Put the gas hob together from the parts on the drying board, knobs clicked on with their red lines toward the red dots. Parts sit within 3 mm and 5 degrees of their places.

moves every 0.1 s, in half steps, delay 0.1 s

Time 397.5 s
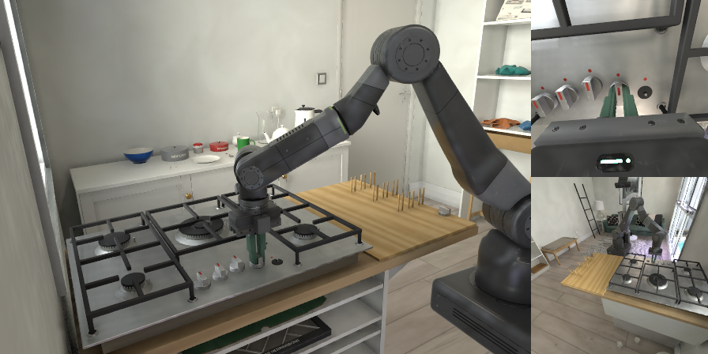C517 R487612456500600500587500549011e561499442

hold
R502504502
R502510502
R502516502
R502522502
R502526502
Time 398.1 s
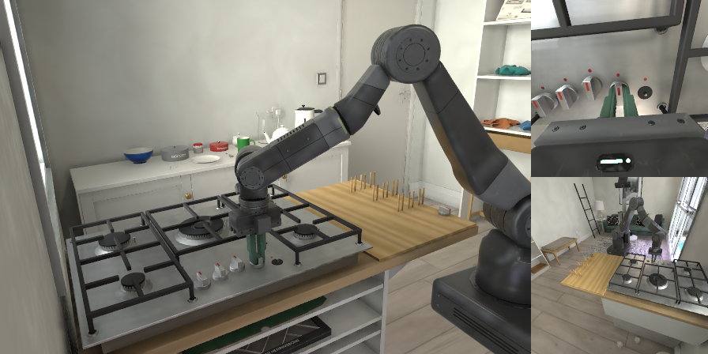C517 R487612456500600500587500549011e561499443

R502530502
R502530502
R502532502
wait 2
R500508502
R500514502
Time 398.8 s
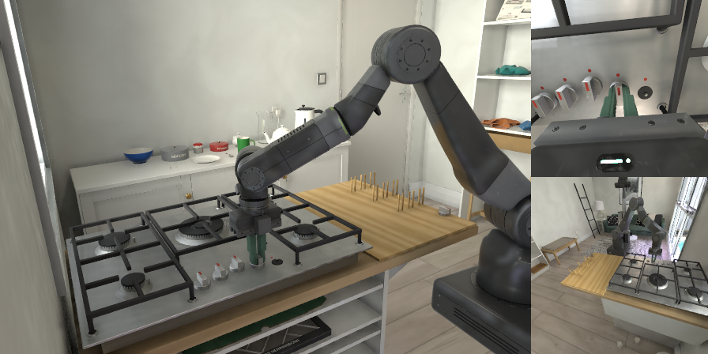C517 R488612456500600500587500549011e561499442

R500508502
R500502502
hold
hold
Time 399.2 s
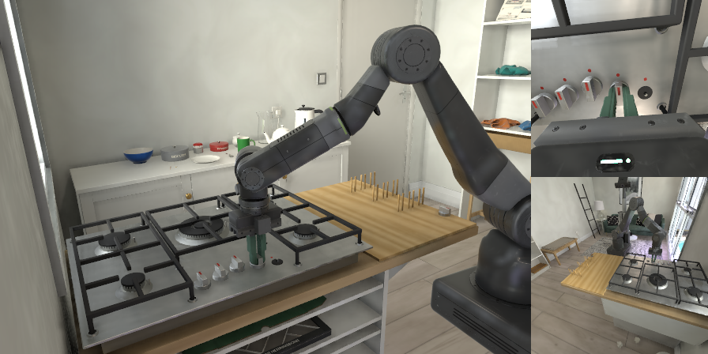C517 R488612456500600500587500549011e561499442

R502498502
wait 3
R502498502500500500510
R502498502500500500509
hold
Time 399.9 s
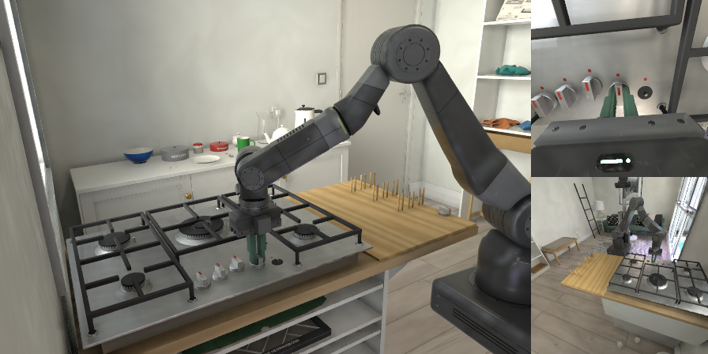C517 R488612456500600500587500549011e561499442

hold
hold
R502500500
R502490500
R502462502
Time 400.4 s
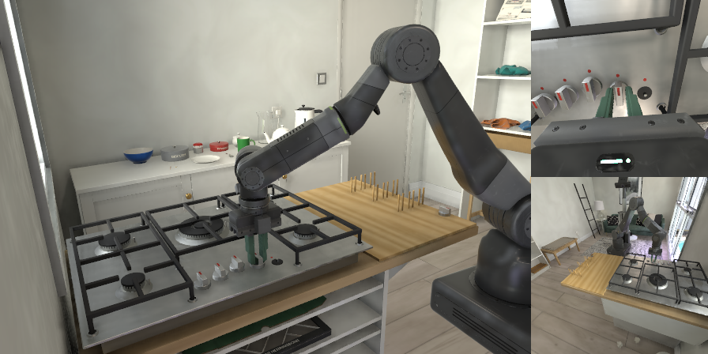C517 R488612456500600500587500549020e561499443

R516444510500500500503
R549450527
R578466545
R593482553500498500500
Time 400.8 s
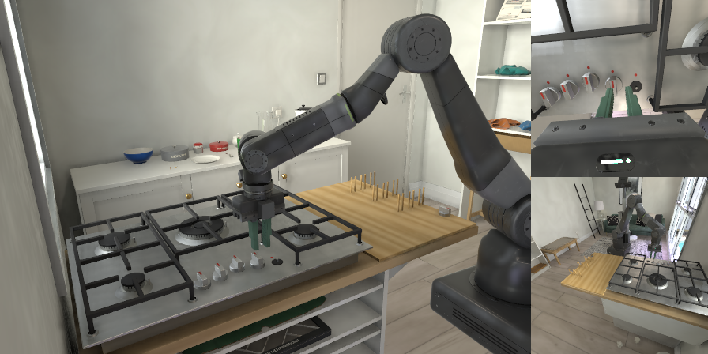C517 R492603459500600500587500549020e568493444

R597496554
R597500556
R597498556
R597498556500498500500
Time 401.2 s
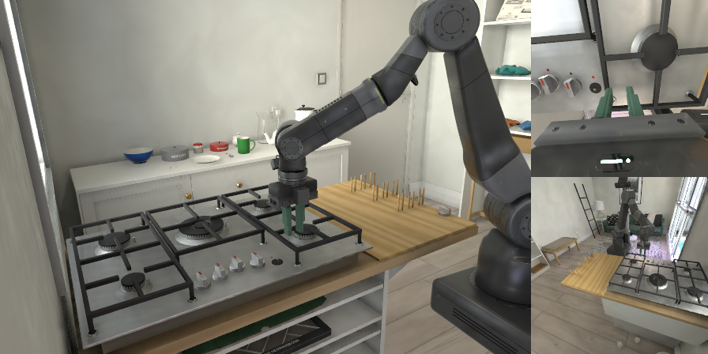C517 R513601471500600500587500550023e582485449

R597500556
R597500556502498498500
R597498554502498498500
R597498554
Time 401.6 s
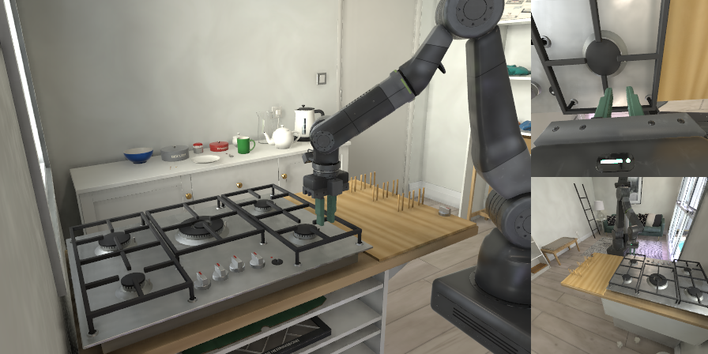C517 R534601484500600500586500551023e595480453

R599498556500498500500
R599500556
R597500556
R597500556
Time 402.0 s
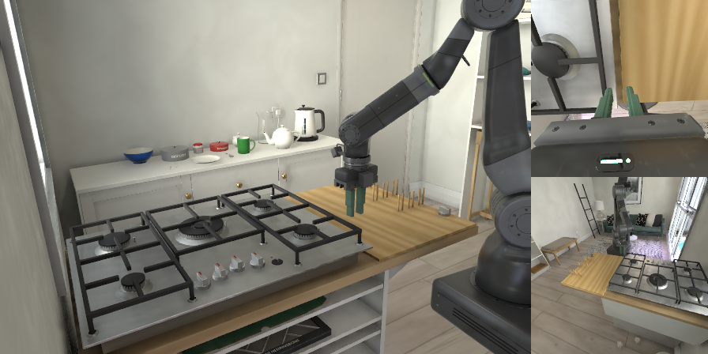C517 R555601496500600500585501552023e607477456

R597498556502498498500
R596498556
R596500556502498500500
R597500556
